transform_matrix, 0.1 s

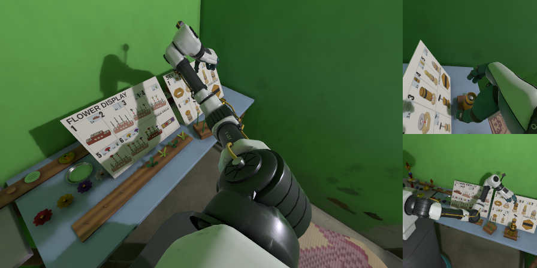R 448 -682 310, 26 -31 -91, -50 -85 14, 70, tips 15 4 124, 24 89 126, 6 89 125, -10 40 66, -21 39 60. Base. Head -56 47. Camera 79 -72 642, 33 -56 -76, -83 -56 5
matrix: 0.822 -0.504 0.264 0.448 -0.424 -0.853 -0.306 -0.682 0.380 0.140 -0.915 0.310; gripper: 0.070; thumb: 0.015 0.004 0.124; index: 0.024 0.089 0.126; middle: 0.006 0.089 0.125; ring: -0.010 0.040 0.066; little: -0.021 0.039 0.060
base: 0.000 0.000 0.000
head: -0.979 0.821

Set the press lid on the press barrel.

matrix: 0.804 -0.514 0.299 0.461 -0.428 -0.849 -0.310 -0.666 0.413 0.121 -0.903 0.332; thumb: 0.015 0.003 0.124; index: 0.024 0.090 0.126; little: -0.021 0.039 0.059
